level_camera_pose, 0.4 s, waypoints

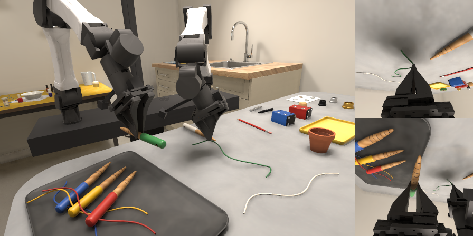R -116 209 477, 41 84 -36, 66 0 75, 15. L 74 265 545, 45 89 -8, 18 -1 98, 0. Camera 312, -2 34 94, 100 6 0
R471552369541584464566500575015 L519566386545589492518499598000

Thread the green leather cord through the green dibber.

R471552369541584464567500575005 L519564386545589491519500598000
